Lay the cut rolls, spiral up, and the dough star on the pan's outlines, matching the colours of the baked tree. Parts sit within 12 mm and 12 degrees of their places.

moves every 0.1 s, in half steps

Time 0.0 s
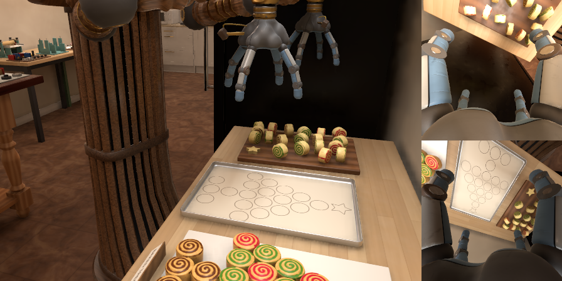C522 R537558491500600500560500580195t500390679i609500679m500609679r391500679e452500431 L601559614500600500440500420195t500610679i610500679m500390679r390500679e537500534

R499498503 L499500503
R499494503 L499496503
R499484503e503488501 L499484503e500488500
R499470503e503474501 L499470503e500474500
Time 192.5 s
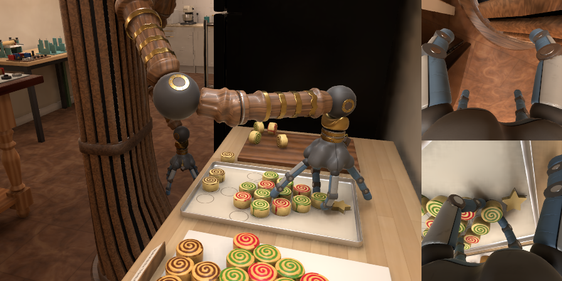C522 R580633468494600499505500400046t500468679i636500666m500533679r364500666e482553447 L463729660499600500437500422195t500610679i610500679m500390679r390500679e414573693

R499496501t500499500m500502500r501500501
R499492501t500498500i499500500m500502500r501500500
R499476501t500498500m500502500
R497458505500496500500m500502500r500500499e504482486
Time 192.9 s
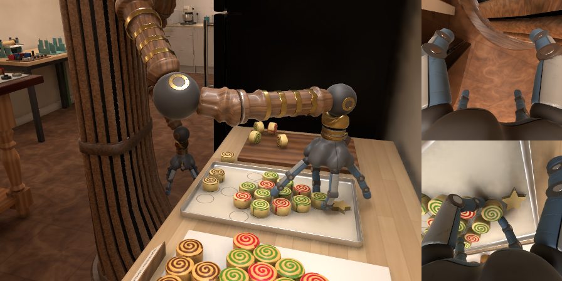C522 R580631468494600499505500400050t500466679i634500666m500536679r366500667e482552447 L463729660499600500437500422195t500610679i610500679m500390679r390500679e414573693

R494438527500474500500t500498500i502500499m500501500r498500498e508470479
R492426551501452499500i507500495r494500495e514466480
R491442570501434499500t500498500i508500494r492500494e518468487
R489466580500424500500i508500494r493500495e523472493
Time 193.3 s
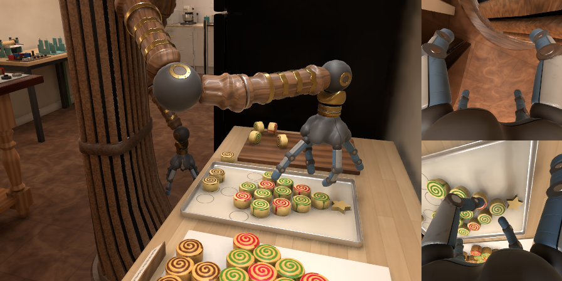C522 R578617477496600498537500407053t500464679i639500663m500537679r361500663e484546443 L463729660499600500437500422195t500610679i610500679m500390679r390500679e414573693

R490484584500420500500i506500495r495500496e528476499
R488492586503420500500i504500497r496500497e531478502
R488496583503420500500e532478503
R487498581503422500500i501500499e535480506
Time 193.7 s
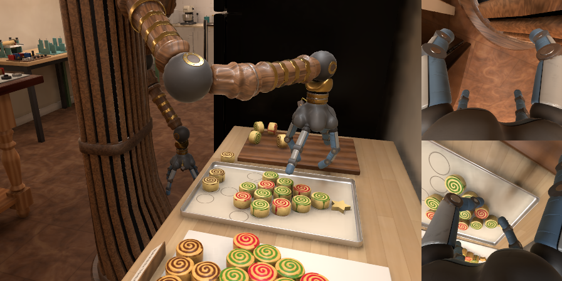C522 R576615496498600496585499447054t500463679i646500658m500537679r355500658e490540442 L463729660499600500437500422195t500610679i610500679m500390679r390500679e414573693

R487498581503422500500e538478509
R487498584503420500500e540478512
R488498583503420500500e543478515
R487500581501422501500e544478519
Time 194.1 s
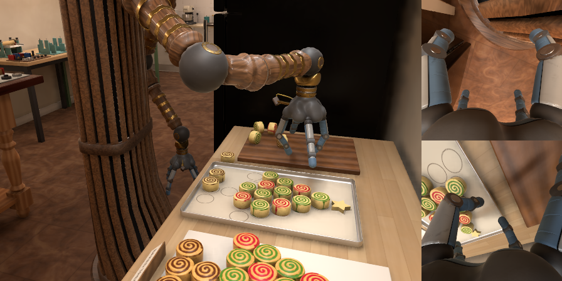C522 R574615514500600497600500507054t500463679i646500658m500537679r354500658e499535445 L463729660499600500437500422195t500610679i610500679m500390679r390500679e414574693

R487498581501422501500e547476522
R488498583503422500500e550476525
R489498580503422500500
R489498580501420501500
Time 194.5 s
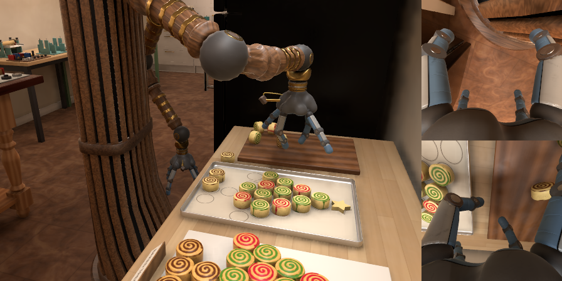C522 R572615532501600498578500563054t500463679i646500658m500537679r354500658e510530451 L463729660499600500437500422195t500610679i610500679m500390679r390500679e414573693

R487498581501420501500
R487498581501422501500e553478544
R489498577501426501500e553472544
R491498570501432501500
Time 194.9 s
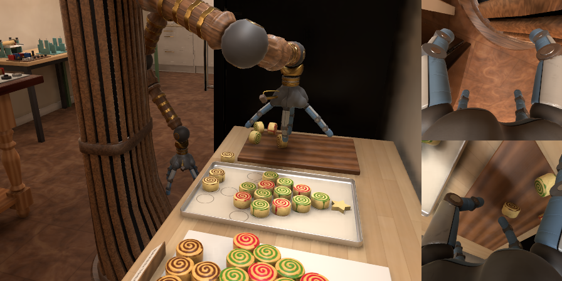C522 R570615551501600499527501596054t500463679i646500658m500537679r354500658e522524460 L463729660499600500437500422195t500610679i610500679m500390679r390500679e414573693

R491498559501442501500
R492498548501452501500
R492498536503464500500
R494498527501476499500
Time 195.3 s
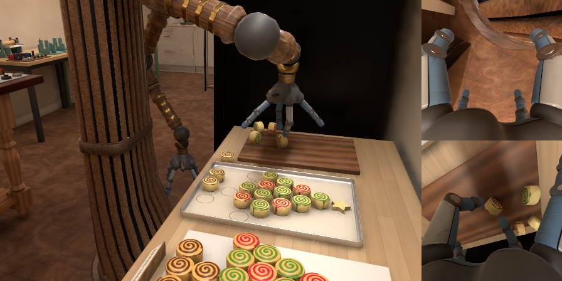C522 R568615562500600500489500599054t500463679i646500658m500537679r354500658e529522468 L463729660499600500437500422195t500610679i610500679m500390679r390500679e414573693

R496498514500484500500
R497500508500490500500
hold
hold
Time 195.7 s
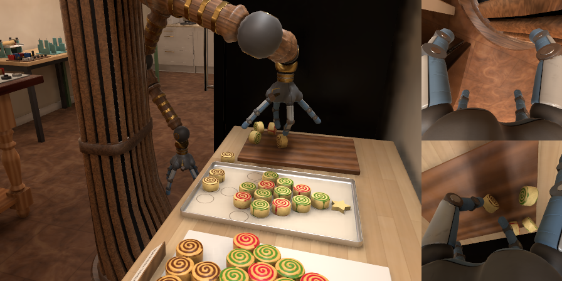C522 R568615565500600499480501598054t500463679i646500658m500537679r354500658e531522470 L463729660499600500437500422195t500610679i610500679m500390679r390500679e414573693

hold
R499512499t500498500m500502500e500502500
R497528500501502499500e498510504
R497538500
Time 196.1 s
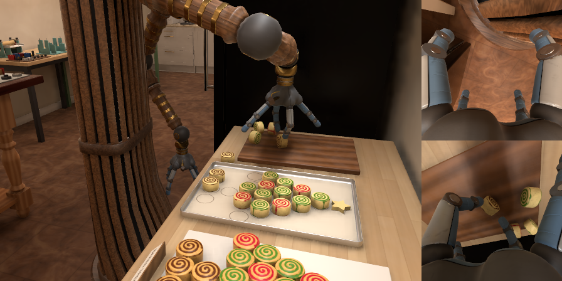C522 R568620565500600500481500598057t500461679i646500658m500538679r354500658e531522471 L463729660499600500437500422195t500610679i610500679m500390679r390500679e414573693

R496542498
R497536500
R499524499500500500500
R499514499
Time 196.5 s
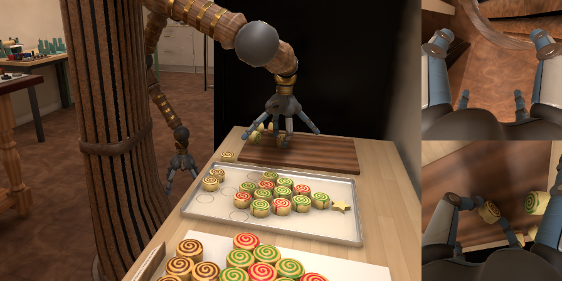C522 R568627564500600500481500598058t500461679i646500658m500539679r354500658e529527472 L463729660499600500437500422195t500610679i610500679m500390679r390500679e414573693

R497506500
R497502500
hold
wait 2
Rt500505500m500495500
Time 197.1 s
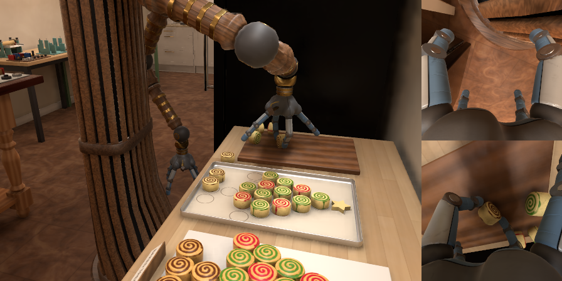C522 R568628564500600500481500598058t500461679i646500658m500539679r354500658e529528472 L463729660499600500437500422195t500610679i610500679m500390679r390500679e414573693

hold
Rt500505500m500495500
Rt500505500m500495500
Rt500501499m500498499
Rt500503499i496500503m500495498r504500503
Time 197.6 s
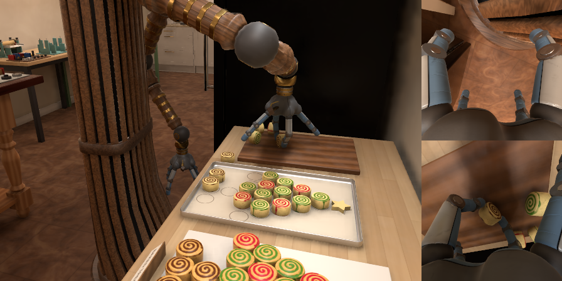C522 R568627564500600500481500598048t500466679i646500658m500534680r354500658e529527472 L463729660499600500437500422195t500610679i610500679m500390679r390500679e414573693

R497494500i494500505r506500505
R497488500t500504499i494500505m500494498r508500506
R499480499i495500504r508500506
R497476497i494500504r508500506
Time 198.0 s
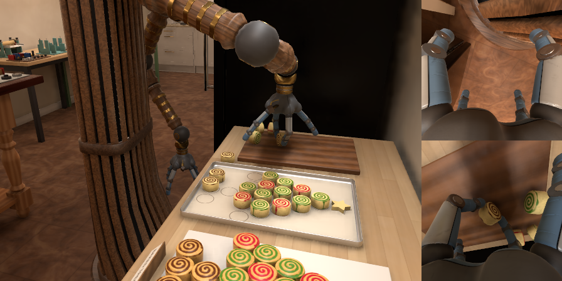C522 R568625565500600500481500598047t500467679i639500663m500533679r362500664e529526472 L463729660499600500437500422195t500610679i610500679m500390679r390500679e414573693

R496480498i494500504
R497490500
hold
Ri498500502r501500501
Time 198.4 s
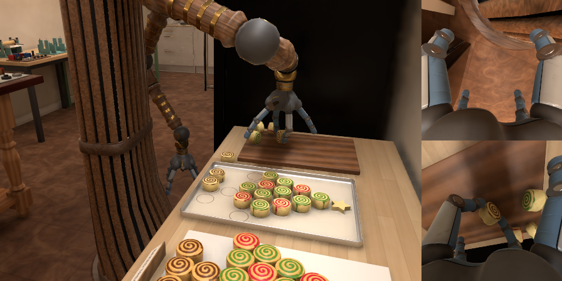C522 R568623564500600500481500598046t500467679i634500666m500532679r367500668e530525471 L463729660499600500437500422195t500610679i610500679m500390679r390500679e414573693

hold
R495492497500506500500
R488486495500518500500m500497499
R475484493500536500500r499500499e487506485
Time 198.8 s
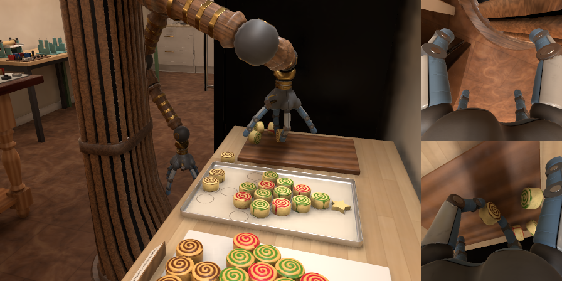C522 R566621564500600500492500600046t500467679i633500668m500532679r368500669e529526470 L463729660499600500437500422195t500610679i610500679m500390679r390500679e414573693

R458488489500558500500i501500500e474522477
R447494486500574500500i501500499r498500498e462538472
R443498484500580500500i501500499e455548473
R443498484500582500500i501500499r498500499e450552477
